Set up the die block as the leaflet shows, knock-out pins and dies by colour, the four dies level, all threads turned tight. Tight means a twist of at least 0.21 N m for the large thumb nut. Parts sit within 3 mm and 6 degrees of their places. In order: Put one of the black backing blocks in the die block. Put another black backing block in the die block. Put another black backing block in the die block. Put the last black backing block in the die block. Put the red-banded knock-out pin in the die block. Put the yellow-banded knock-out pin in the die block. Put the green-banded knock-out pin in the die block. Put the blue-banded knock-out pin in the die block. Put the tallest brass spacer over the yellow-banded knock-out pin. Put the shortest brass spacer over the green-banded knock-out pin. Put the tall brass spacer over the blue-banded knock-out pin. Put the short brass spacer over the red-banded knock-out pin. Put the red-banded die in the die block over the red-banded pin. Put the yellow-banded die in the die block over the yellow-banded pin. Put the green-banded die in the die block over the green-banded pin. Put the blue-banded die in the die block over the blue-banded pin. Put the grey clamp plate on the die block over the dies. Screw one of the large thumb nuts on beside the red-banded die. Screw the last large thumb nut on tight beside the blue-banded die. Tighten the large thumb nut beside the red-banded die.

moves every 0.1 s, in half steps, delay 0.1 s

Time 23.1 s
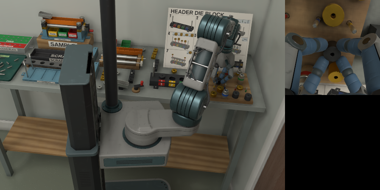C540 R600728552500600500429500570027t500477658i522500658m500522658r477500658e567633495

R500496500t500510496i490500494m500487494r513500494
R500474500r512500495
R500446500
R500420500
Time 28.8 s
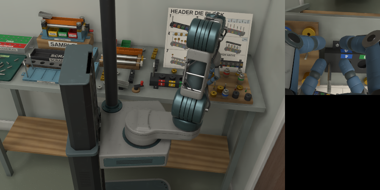C540 R583713529499600500434499575039t500471657i529500657m500529658r471500657e555623468

R603500486500504498500
R603502491500504498500
R601508493500504498500
R583516496500504498500
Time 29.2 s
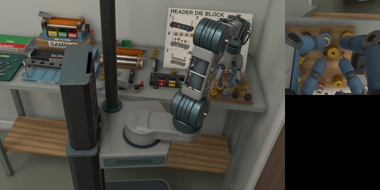C540 R605713526499600500436500577039t500471657i529500657m500529658r471500657e564626473

R556524498500504498500
R530522500500504498500
R512510501
hold
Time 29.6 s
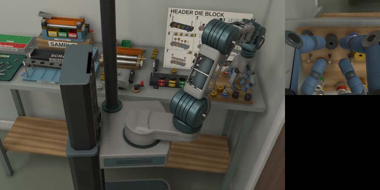C540 R616718526499600500438500579039t500471657i529500657m500529658r471500657e569629477

hold
hold
R500514504
R500528504
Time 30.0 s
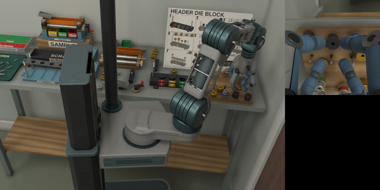C540 R616718526500600500438500579039t500471657i529500657m500529658r471500657e569629477

R498538502
R498542500t500505500i495500500m500495500r505500500
R500534500
R500526500t500505500m500495500
